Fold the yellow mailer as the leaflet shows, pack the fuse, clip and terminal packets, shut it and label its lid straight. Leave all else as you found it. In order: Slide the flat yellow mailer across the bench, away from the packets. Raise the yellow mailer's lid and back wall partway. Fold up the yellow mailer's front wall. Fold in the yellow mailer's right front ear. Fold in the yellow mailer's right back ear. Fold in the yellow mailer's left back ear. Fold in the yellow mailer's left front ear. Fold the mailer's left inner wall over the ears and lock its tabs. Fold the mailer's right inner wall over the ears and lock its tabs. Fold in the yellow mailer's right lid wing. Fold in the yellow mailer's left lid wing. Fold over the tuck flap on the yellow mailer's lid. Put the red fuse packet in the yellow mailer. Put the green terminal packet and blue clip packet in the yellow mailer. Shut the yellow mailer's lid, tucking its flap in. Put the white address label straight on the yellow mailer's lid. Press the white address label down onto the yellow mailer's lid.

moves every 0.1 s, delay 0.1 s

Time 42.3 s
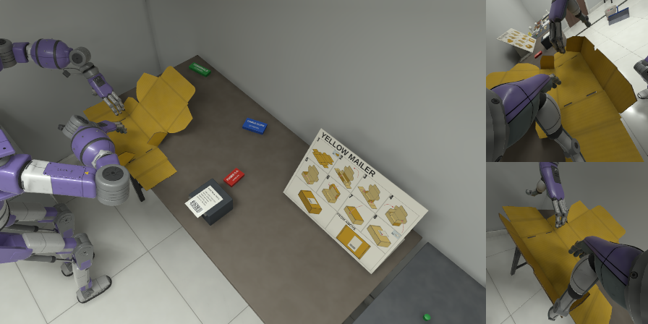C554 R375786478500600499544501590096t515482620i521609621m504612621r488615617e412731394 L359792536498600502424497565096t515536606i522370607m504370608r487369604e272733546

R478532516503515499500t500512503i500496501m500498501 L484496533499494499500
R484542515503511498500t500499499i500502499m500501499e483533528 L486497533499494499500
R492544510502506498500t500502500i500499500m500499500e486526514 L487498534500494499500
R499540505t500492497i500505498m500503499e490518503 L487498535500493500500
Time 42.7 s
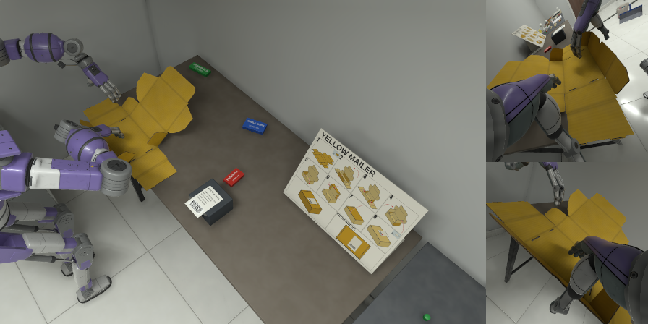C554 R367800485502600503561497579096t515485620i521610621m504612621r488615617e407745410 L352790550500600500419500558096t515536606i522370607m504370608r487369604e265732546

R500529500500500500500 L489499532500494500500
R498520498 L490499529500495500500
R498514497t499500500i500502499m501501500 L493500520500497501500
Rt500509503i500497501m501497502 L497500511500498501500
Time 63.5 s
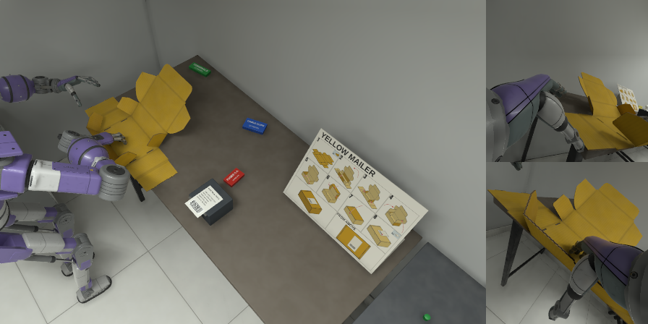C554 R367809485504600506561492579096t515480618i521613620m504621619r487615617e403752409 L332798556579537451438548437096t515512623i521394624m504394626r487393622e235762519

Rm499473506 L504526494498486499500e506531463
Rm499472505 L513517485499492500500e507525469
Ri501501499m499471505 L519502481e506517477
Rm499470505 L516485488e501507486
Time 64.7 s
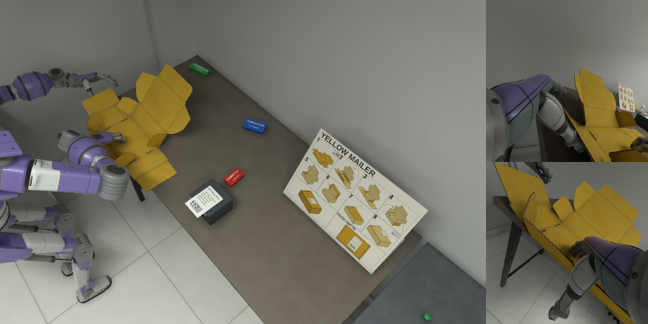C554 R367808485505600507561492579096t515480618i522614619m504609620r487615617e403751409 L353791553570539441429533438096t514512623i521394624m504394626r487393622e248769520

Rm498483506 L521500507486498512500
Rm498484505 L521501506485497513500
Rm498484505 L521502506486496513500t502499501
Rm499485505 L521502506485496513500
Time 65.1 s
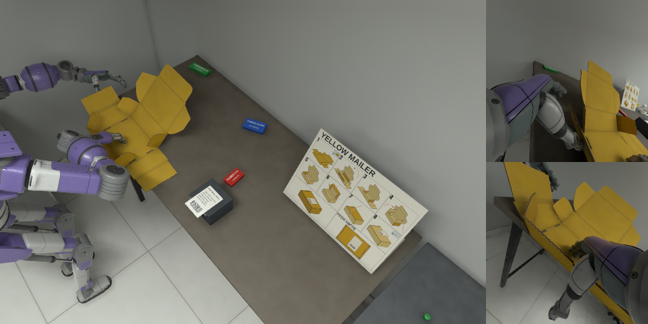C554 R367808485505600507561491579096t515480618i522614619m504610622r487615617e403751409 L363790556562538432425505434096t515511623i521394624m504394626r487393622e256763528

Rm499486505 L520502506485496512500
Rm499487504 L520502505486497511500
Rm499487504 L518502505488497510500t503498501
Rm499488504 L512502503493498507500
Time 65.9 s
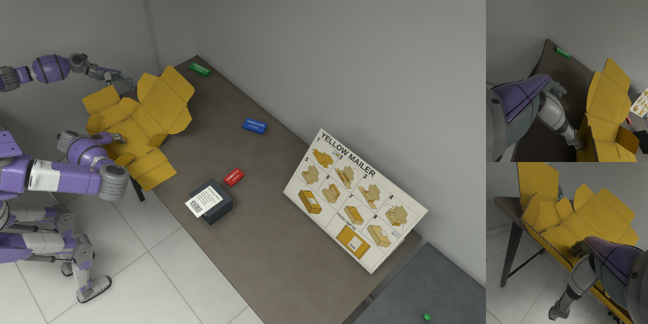C554 R367808485505600507561491579096t515480618i522614619m504611622r487615617e403751409 L373790558559533426431472433096t515512623i521394624m504394626r487393622e267757535

hold
R502514495493498505500m499492504 L503501500500501500500t502500500
R505512491492492506500 L506500496499504500500
R508510488490487507500m499492504 L510499493498506500500
R510509488489484507500m499492503 L511498491498507501500
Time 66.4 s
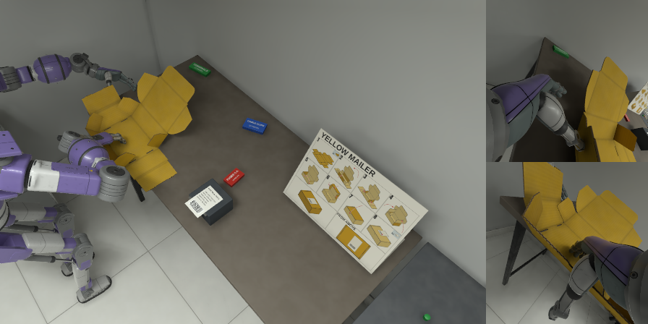C554 R368808484504600506555493583096t515480618i522614619m504613622r487615617e404750407 L374790557556532424429472436096t516512623i521394624m504394626r487393622e269757535

R510509489488484507500 L511498491498507501500
R510508490487484507500m499491503e510477493 L510499492499507501500t501499500
R509507492487485506500e510476498 L510499492499507500500t500499500
R510507493487485506500m499489504 L511499492498508500500
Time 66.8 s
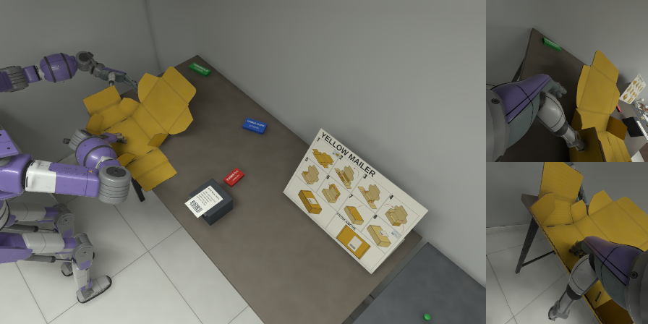C554 R371807481500600497533503594096t515480618i522614619m504616620r487615617e409742401 L377789553547531417423470445096t516513623i521394624m504394626r487393622e276757536

R510506494486485505500 L511498491498508500500t500498501
R510506494485485505500m500488504 L511497489499507500500t500497501
R509506495485485504500m500488505 L510497488500507500500
R509506495485486503500m501488505 L509497485500507499500t500496501e510496500
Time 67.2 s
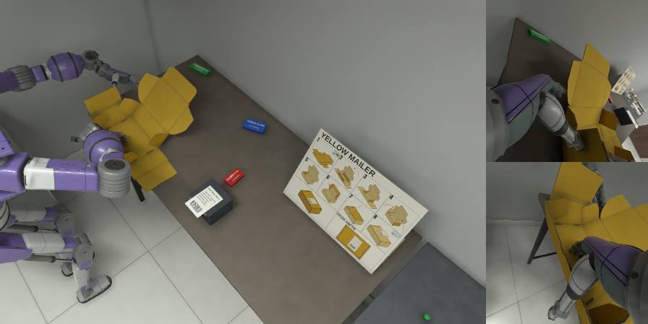C554 R375805480499599485511515598096t516480618i522614619m503616620r487615617e412733401 L381787548537529412417469455096t516512623i521394624m504394626r487393622e284756536

R508506496484486502500m501487505 L509496483500507499500
R508506496483485502500 L509494482501507498500
R507506495485487501500m501487505 L507493481501505497500
R504508494488493501500m502488505 L499490481503498493500
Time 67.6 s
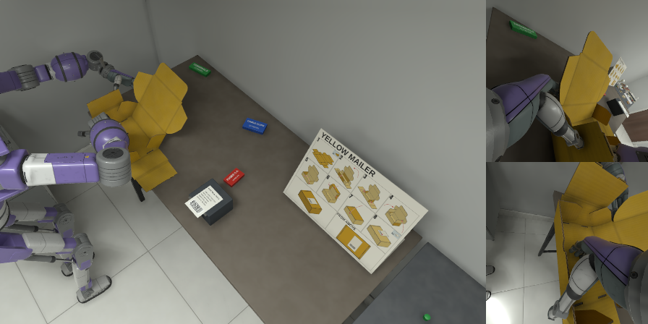C554 R378803480502597474493526596096t516480618i522614619m502615620r487615617e413726406 L384786542530528409412471462096t515509624i521394624m504394626r487393622e288755535

Rt498500500 L491487481504492490500
Rm502494503 L487485480504490489500
Rm502496503 L489486480504490490500i501501501
Rm502497502 L492493482505489493500
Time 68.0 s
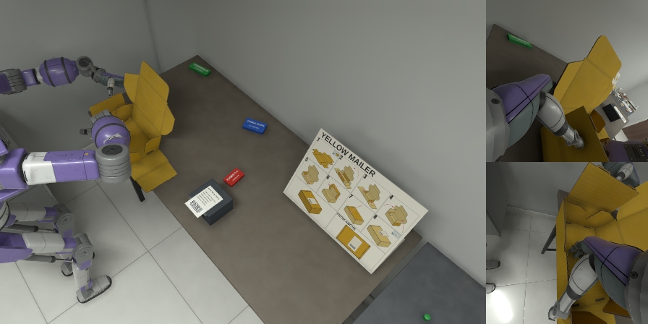C554 R379802480504595470488530595096t515479618i522614619m503609622r487615617e413724408 L381780533542529414413485453096t515509624i521393624m504394626r487393622e274759534

Rm502498502 L494499483505487497500t501501500i501502501
Rm502499502 L495503484505486499500t501501499
Rm503500502 L495506484504486500500
Rt499501500 L496508486502489503500
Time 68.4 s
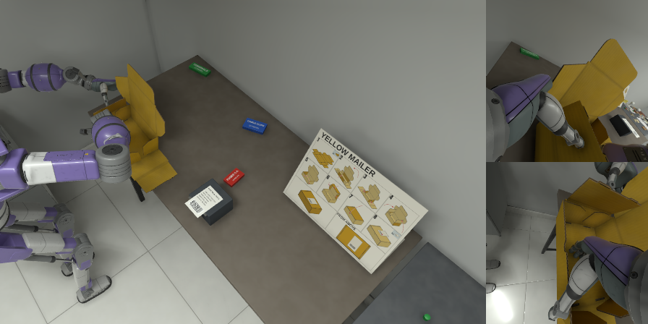C554 R379802480504595470488530595096t515479618i522614619m503610622r487615617e413724408 L379779528559533426423494436096t516509624i521395624m504394626r487393622e260757534

R500511494m503501502 L496510488501492506500
Rm503502502 L498513489502493508500t500499500
Rm502503501 L500519489506491510500t499499500
Rm502504501 L502523493509491511500
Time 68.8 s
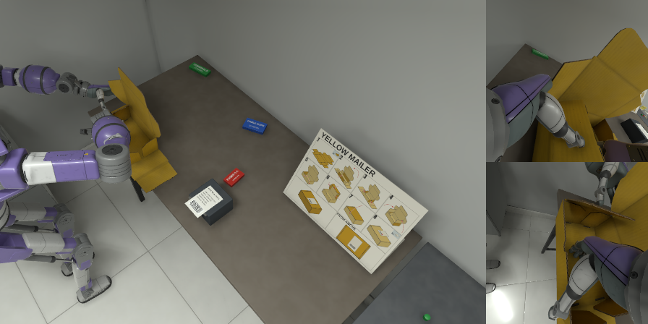C554 R379802480504595470488530595096t515480618i522614619m504610622r487615617e413724408 L377783523565540435433490427096t518508623i522393624m504394626r488393622e255752536

Rm502505501 L503528495509493512500t497500500
Rm503505501 L504525502507496511500t495500500i499504502
Rm502506501 L506514513504497506500t494500500
Rt499500500m502507501 L507506521503497503500t495500501i499504501m500501500r500502500
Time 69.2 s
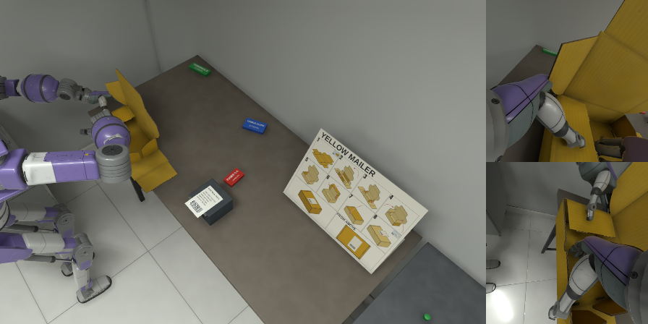C554 R379802480504595470488530595096t515480618i522614619m504611621r487615617e413724408 L378791523563555446441490420096t518510623i522395624m504393626r488393622e257762530

Rt499499500 L507502524t497493502i499504501m500504500r500506500
Rm502507500 L505501520501498501500t498484504i499507502m500506501r500499500
Rm502508500 L503502513t497500500i500494498m500499500e503495505
Lt495504499r500496500
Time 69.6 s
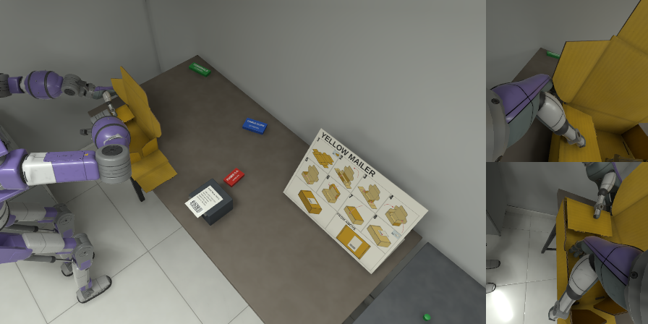C554 R379802480504595470488530595096t515479618i522614619m504612621r487615617e413724408 L380791531564557448443490418091t519507625i520404627m504398626r488395622e260761531

Rm502509500 Lt494507497
L500503502t493505498
Rt499501500m502510499 Lt492504498
Lt491503498
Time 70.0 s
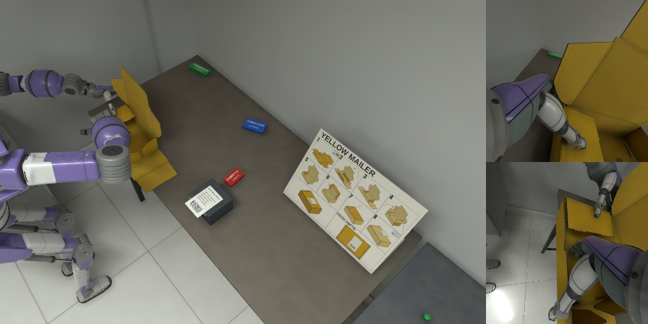C554 R379802480504595470488530595096t515479618i522614619m504612621r487615617e413724408 L380791531564557449443491418096t519512623i521398625m504394626r488393622e260760532

R499499494496502501500t499498500i499502499m502513497r500502498e500494502
R499478491499507501500m502514497 Lt491501499
R499463496503507502500t500498499m502510496 Lt493501499
R498464505506499502500t501500499m499496500 Lt492499500
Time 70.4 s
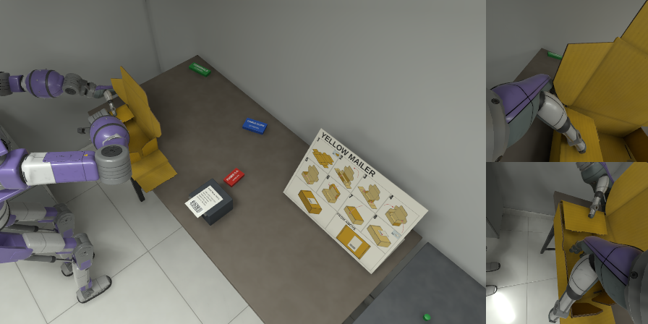C554 R379796477501596471494529596096t514477618i521616619m506624619r487616616e413721405 L381791532564557449443490418096t517515622i521397625m504394626r488393622e260760532

R498471514507491502500m498492501 Lt491499499
R498478520507485502500 Lt491499499
R498481521507483502500m499496501 Lt491498499
R498481521508483501500e500493506 Lt491498500
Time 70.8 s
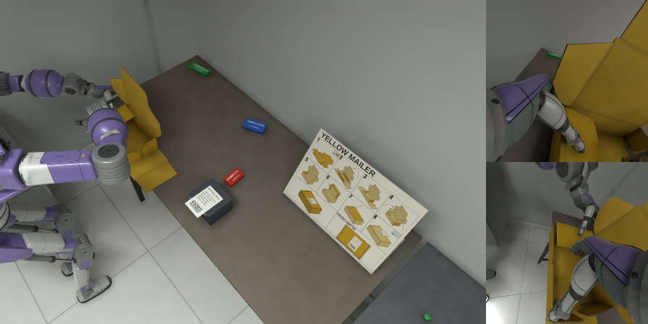C554 R378784484501598482479518596096t515478617i521616619m504618619r487617615e414717403 L380791532564557449443490418096t516514622i521397625m504394626r488393622e260760532

R499486516506487501500e500494505 Lt489497500
R500493509 Lt491497500
R500499503 Lt491497500
hold
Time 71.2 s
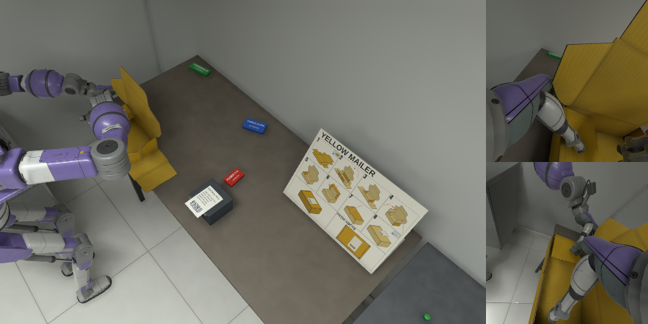C554 R378780489502599488465512593096t515478617i521616619m504616620r487617615e414715405 L380791532564557449443490418096t515514622i521397625m504394626r488393622e260760532

Lt491496500
hold
hold
R500501499 Lt492495500
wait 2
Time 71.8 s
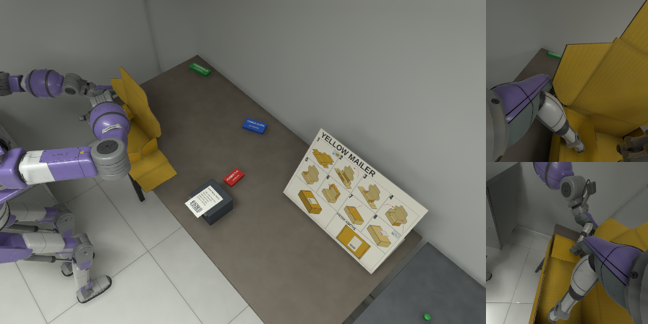C554 R378780489502599488465512593096t515478617i521616619m504616620r487617615e414715405 L380791531564557449443490418096t515514622i521397625m504394626r488393622e260760532

hold
R492501511503494501500t500505503i500492505m500494504r500495503 L500504502t492494501
R485501522505488502500t500510506i500487507m500488506r500490506 L501504502t493494501
R482501527506485502500t500510506i500484506m500487505r500489506 L502504502t495493501
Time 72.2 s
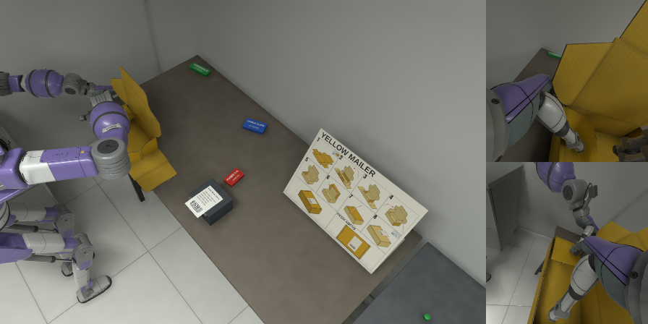C554 R376780491502599490462510592096t515479618i521615619m504615621r487616616e414715406 L380791531564557448443490418096t515514622i521397625m504394626r488393622e260760532

R482501528506485502500t501509504i500485503m500487502r500489503 L502504502t496493501
R481503527505487502500t500510502m500489500r500489501e493508527 L502503502t497491502
R480505527504490502500t500510501i500490500m500488500r500488500e491507529 L502503501t497493501
R480508526502493501500t500512501i500489500m500488500r500487500 L502503501t497494501
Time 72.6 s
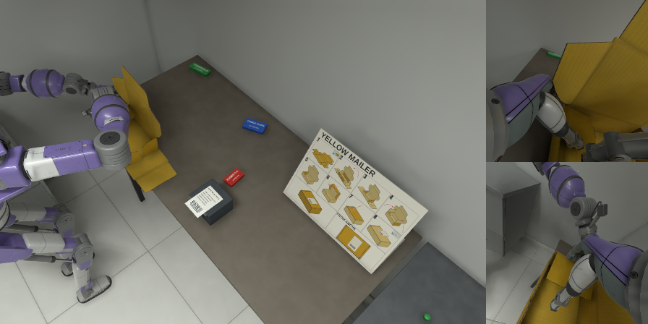C554 R367781504500600499442501582088t515493624i521595625m504597625r487600621e411719417 L381791532564557448443490418096t516511623i521396625m504394626r488393622e261760532

R481509524501496500500t500512500i500490500m500489500r500488500 L502503501
R488507516t500511500i500496500m500495500r500495500 Lt496498500
R494503508t500501500m499500500r500495500 L501503501t495499499
Rt501510500i500492500m500496500
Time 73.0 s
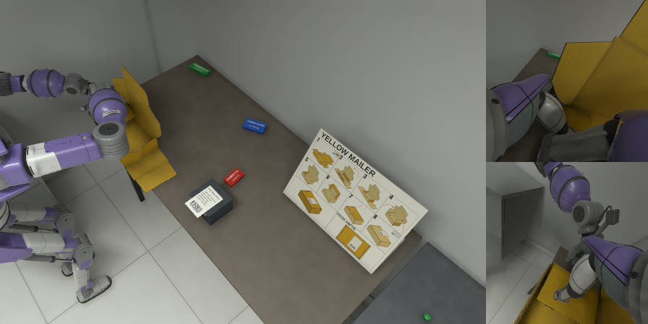C554 R361784512500600500438500578064t515507624i520585625m504586625r487588621e407722428 L382791532564557448443490418096t517509623i521396625m504394626r488393622e262760532

Rt500501500i501499500m500498500r500498500
Rt500510500i500495500m500497500r500499500 Lt494498500
R501500500500499500500t500499500i500503500m500501500 Lt495497501
Rm500501500
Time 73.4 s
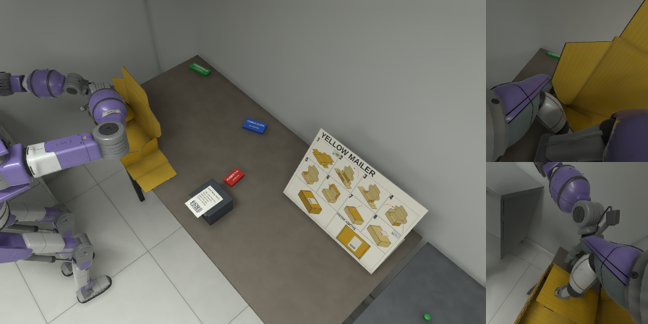C554 R361784513500600500438500578055t515512625i521581626m504584625r487585621e407722428 L382791532564557449443490418096t517510622i521396625m504394626r488393622e262760532

hold
R500501501 Lt496497500
hold
R501505502500501500500t500504500i500495500m500495500r500495500 L502503503501501500500t495498499
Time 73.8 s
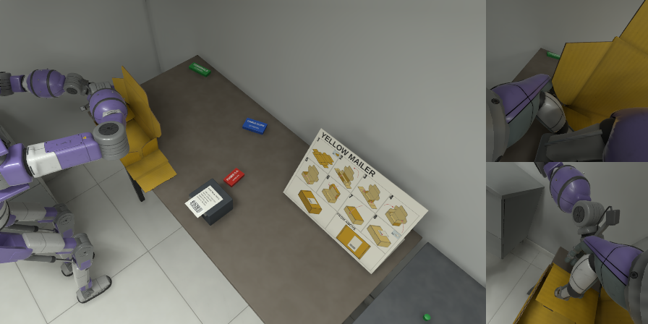C554 R361784513500600500437500578059t515510625i521584626m504585625r487585621e407723428 L382791532564557449443490418096t517510623i521396625m504394626r488393622e262760532

R502513504500502500500 L505502507501502500500t496497500
R503520507500503500500t500504500m500495500r500495500 L508501511500502501500
R504522508500503500500t500504500i500495500m500495500r500495500 L509500512500502501500
R503522507t500504500i500495500m500495500r500495500 L506499510501502500500
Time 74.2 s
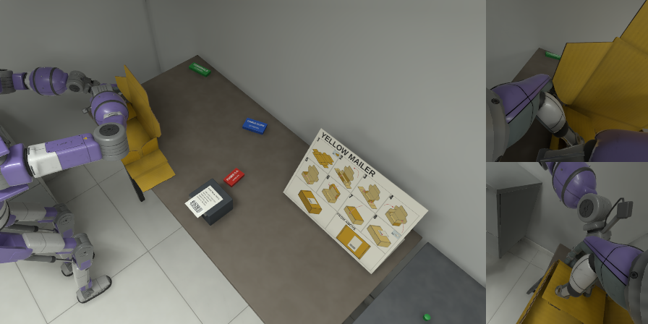C554 R361788514500600500439500580051t515513625i521579626m504580625r488580621e406725430 L384791534563557447441490420096t517509622i521396625m504394626r488393622e264758534

R500523505i501500500m500495500r500495500e496510505 L502498507
R499524503t499504500i500502500m500495500r500495500 L499497505t500501501
R498524503t499499500m500495500r500495500 L498497504t501504501
R498519502500500500500m500495500r500495500 L498497502
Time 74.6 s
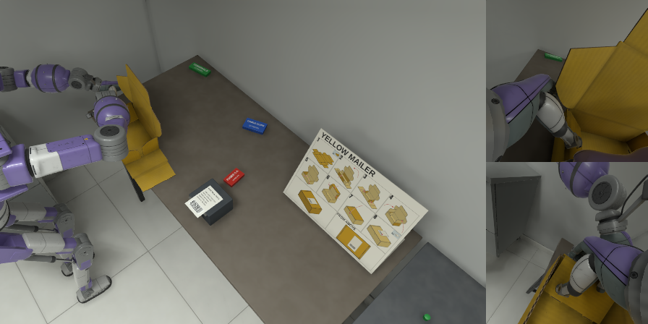C554 R362798517500600500441500580044t516516625i521578626m504573625r488573621e404730432 L385790537562557446440490421096t514508623i521396625m504394626r488393622e265757535

R499510501499500500500m500495500r500495500 L499499501t501503500
R500503501499500499500m500495500r500495500
R499500501499500498500m500495500r500495500 Lt501501500
R499500501498500498500m500495500r500495500 L500500500
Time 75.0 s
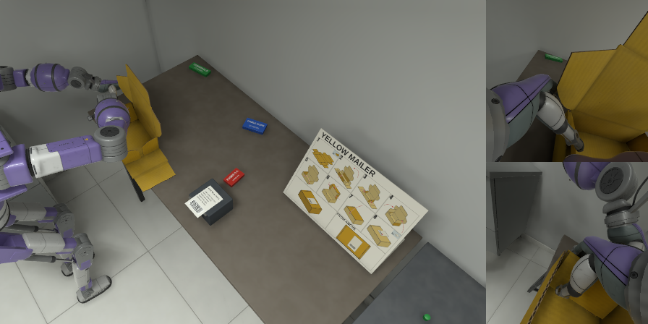C554 R362802517501600498441502580044t515513625i521579626m504568625r488567621e403733433 L384790538562557446440491421096t514512623i521396625m504394626r488393622e265756536

R500500500498500499500t500509499i500495499m500499499r500501500
R500500500t501524496i500488498m500496498
Rt503537490i500481496m500493496
Rt503533490i500484496m500489496r500497499
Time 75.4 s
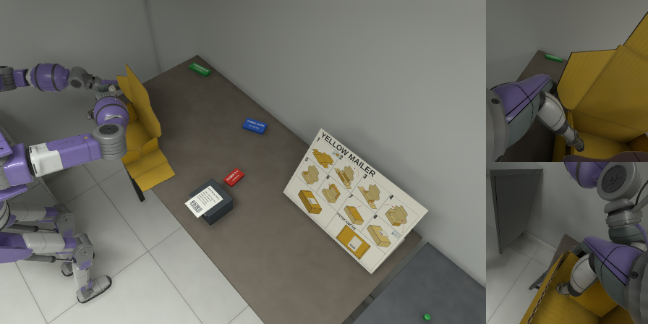C554 R361802517503600496441504580030t515523624i521571624m504567625r487568622e402732435 L384790538562557446440491421096t515512623i521396625m504394626r488393622e265756536

Rt502524492i500484496m501481494r500495499
hold
Ri499484496m501481494r500496499
Rt501524491i499485495m500482493r500497499
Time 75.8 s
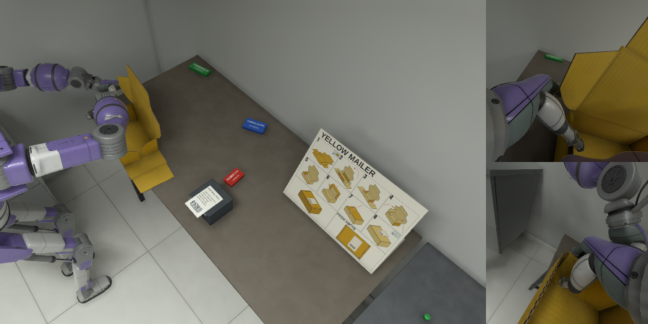C554 R361802517502600497441504580016t516531623i521563624m505562625r487563621e402732435 L384790538562557446440491421096t515512623i521396625m504394626r488393622e265756536

R500499500t501526490i499485495m500482493 L499499499
Rt502527490m500482493r500498500
R500499500
Rt502527489i500485495m501482492
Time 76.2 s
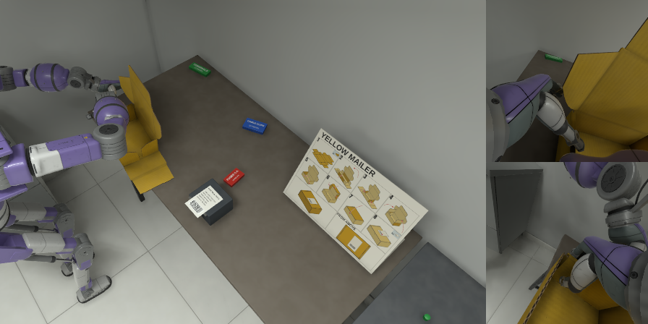C554 R361802517503600496441504580011t516533623i520560623m503559626r487560620e402732435 L384789537562557446440491421096t516512623i521396625m504394626r488393622e265756536

Ri500485495m502482492r500498500 Lt499500500
hold
Rt503524490i499487495m504484492 Lt497500500
R501500500499501499500r501498500
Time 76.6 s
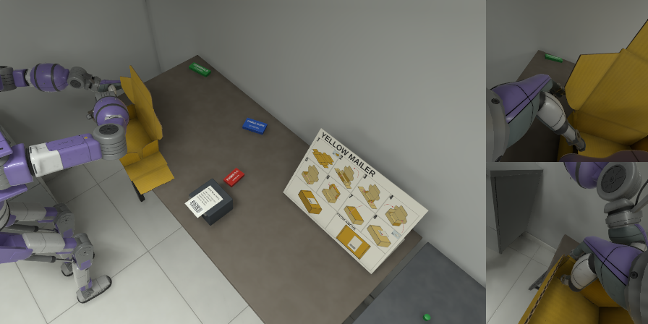C554 R361802517502600497440504580003t515537622i521556623m501554625r487558620e402732435 L384789537562557446440490420096t517512623i521396625m504394626r488393622e265756536

Lt496500500
R500499500498500499500
R499499500498500499500 Lt496499500
R499499501498500499500 Lt496498500
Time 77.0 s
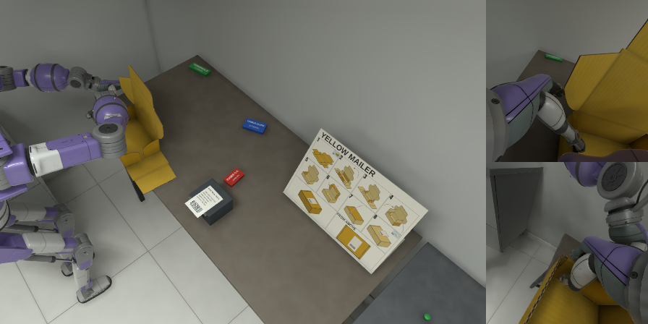C554 R362802517503600495441506580003t516536623i521554623m509554625r488556620e402731435 L384789537562557446440490420096t517513623i521396625m504394626r488393622e265756536

R500499500
Lt496498500
R500499500500500499500 Lt495498500
hold
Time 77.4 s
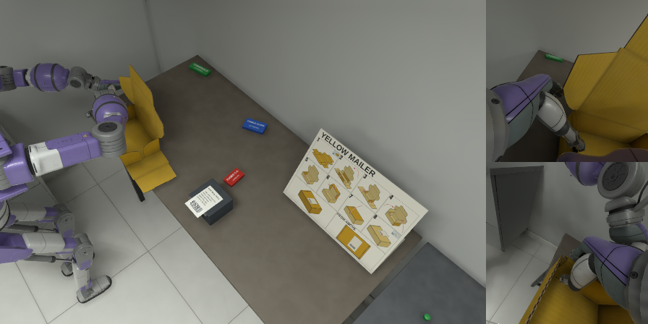C554 R362801517504600493441508580003t516536623i521554623m509554625r488556620e401731436 L384789537562557446440490420096t517513623i521396625m504394626r488393622e265756536

hold
Ri500490496m497484491r500499500
Lt494498500
hold
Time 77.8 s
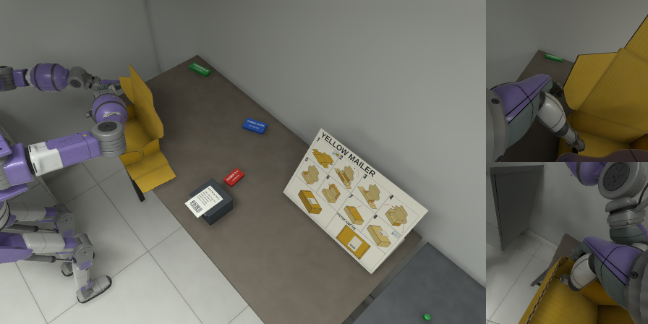C554 R361801517505600493441508580003t516536623i521555623m505554625r488556620e401730437 L384789537562557446440490420096t516512623i521396625m504394626r488393622e265756536

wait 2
Ri499489495m504485492r500499500
Lt494498500
Lt494497500
Rt502514496i499494498m503492496 L500504499
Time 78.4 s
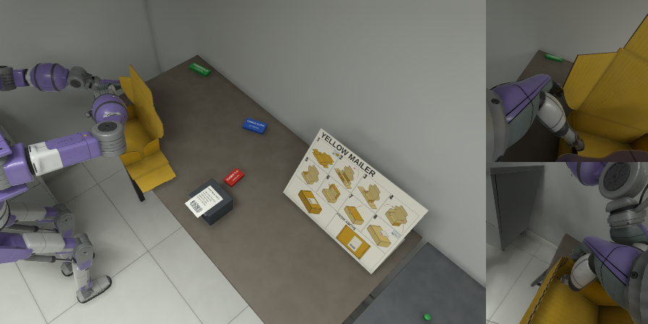C554 R361801517505600493441508580003t515536623i521555623m501554625r488555620e401731437 L384789537562557446440490420096t515512623i521396625m504394626r488393622e265756536

Rt501500500i501500500m501500500r500501500 L500511499t495496500
Rt500499500i500501500m500501500 L500516499
Rt500499500i500502500m499501500r500502500 L500519498t492495500
Rt500498499i500502499m499501499r500503500 L500516499
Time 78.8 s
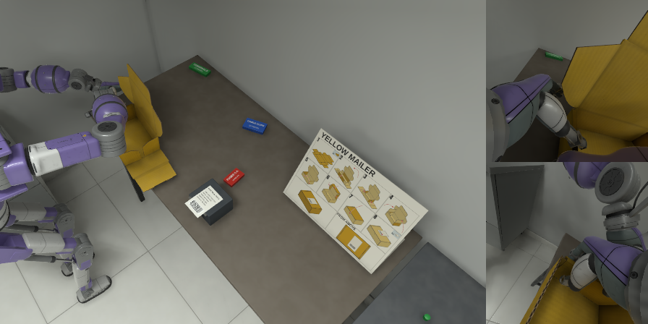C554 R361801517505600493441508580008t515534623i522557624m501556626r487556620e401731437 L384792537562557446440490420096t520511623i521396625m504394626r488393622e265757535

Rt500498500i500502500m499501499r500503500 L500512499
Rt500495500i500507501m500509499r500507500 Lt490497500
Rt500496501i500507501m502511499r500507501 Lt490497500
Ri500505501m502508500
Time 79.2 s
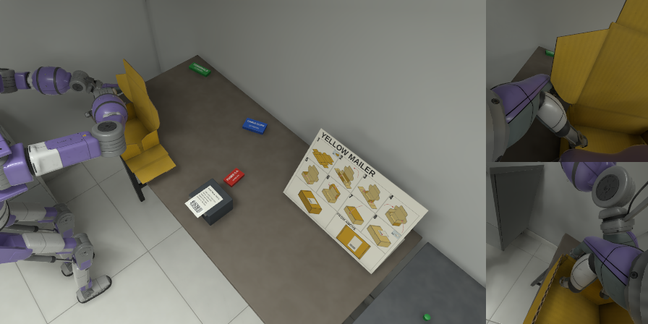C554 R361801517505600493441509580016t515531623i521562624m500561625r487562620e401730437 L385794537562557446440489421096t523510623i521396625m504394626r488393622e266758535

Rm501502500 Lt488496500
Rm502499501
Rr500501500
Rm502499500
Lt487497500
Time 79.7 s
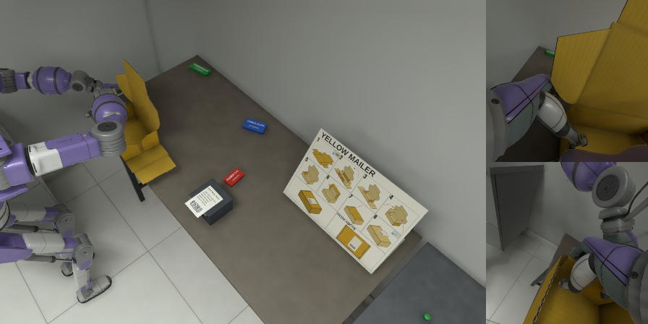C554 R361801517505600493441509580022t515529624i521565625m503566625r487565621e401730437 L385794537562557446440489421096t523509623i521396625m504394626r488393622e266758535

hold
R500501501
Lt487497501
hold
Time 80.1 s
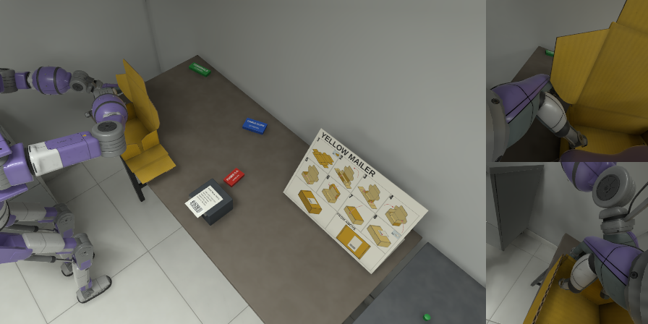C554 R361801517505600493441509580021t515529624i521565625m504565625r487566621e401730437 L385794537562557446440489421096t522509623i521396625m504394626r488393622e266758535

hold
Lt487495500
R501493500502500502500t500493500i500507500m500507500r500507500 L499500500t486498500i500496499m500498499r500498499
R503480498506500505500t500487500i500512500m500512500r500512500 L499486500
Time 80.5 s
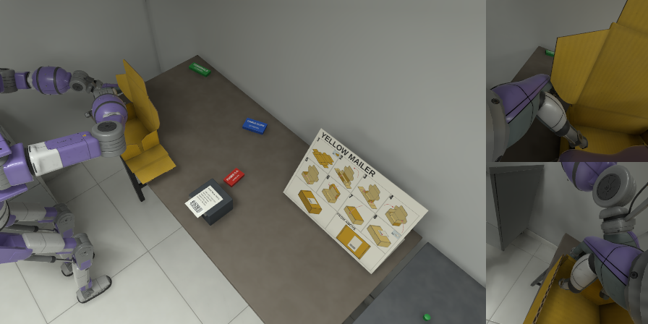C554 R361801517505600493441509580021t515529624i521565625m504565625r487566621e401730437 L385794537562557446440489421096t522511623i521396625m504394626r488393622e266758535

R504470496506500505500t500483500i500517500m500517500r500517500e512488482 L500481500
R505467494t500482500i500518500m500518500r500518500e510483486 L500486500t496499499
R505468493501500501500t500482500i500518500m500518500r500518500e508482489 Lt504503500
R508469489t500481500i500517500m500518500r500518500e509483486 Lt506505500
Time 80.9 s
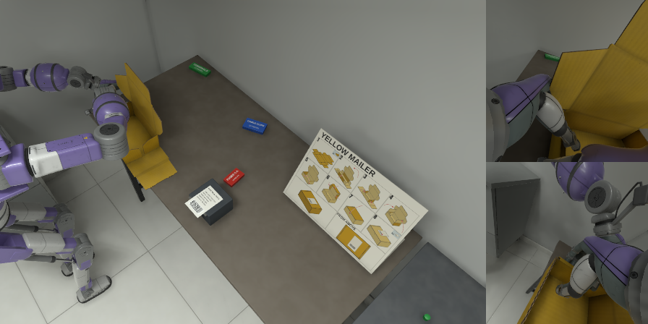C554 R362792516500600500441500581049t515515624i521579625m504579625r487580621e405726431 L384789537562558446440490421096t509510623i521393624m504392625r487391621e265756536

R512473485t500482499i499514500m500518500r500516500e510485481 L495495508501501500500
R517484480501501501500t500482496i500517496m500518497r501515498e511493474 L483485522503503500500
R520492477502502502500t500485494i500515494m500515495r500515495e511498469 L473479535506505499500
R520495477502502502500 L469480539508506499500
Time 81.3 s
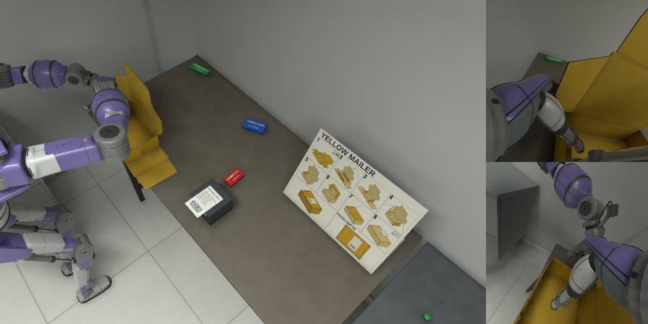C554 R368780510499600501441499581096t515489623i521603625m504605625r487604621e409721423 L381786541561559446439492422096t515514622i521393623m504392625r487391621e262752538

R521495477502502501500r500506497 L470482532509509501500
R520495477502502502500 L476488515509512503500
R520495477502502502500 L481493500510515504500
R521496476502501502500 L482496494510516505500
